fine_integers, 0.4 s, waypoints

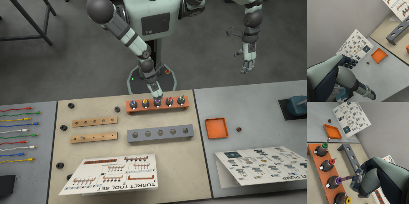R 453 -65 221, 0 0 -100, 98 22 0, 1, tips 15 27 91, 16 46 92, 6 37 57, -9 35 50. L 430 346 354, 0 0 -100, -100 0 0, 81, tips 13 10 103, 18 -89 104, 3 -89 105, -11 -90 102. Base. Camera 785 -162 1087, -33 7 -94, 23 97 0
45307,-6519,22150,-19586,-24531,42,149,1473,2721,9077,1554,4574,9203,566,3686,5695,-854,3480,5045,42981,34579,35413,22197,-22199,-11,8060,1262,1027,10332,1774,-8899,10427,336,-8948,10526,-1055,-9013,10208,0,0,0

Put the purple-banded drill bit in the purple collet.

45157,-6468,21908,-19530,-24471,1,57,1530,3064,8953,1646,4245,9096,561,3686,5739,-852,3482,5036,42944,34571,35430,22199,-22199,-13,8060,1262,1028,10332,1774,-8899,10427,336,-8948,10526,-1055,-9013,10209,3,-17,-1
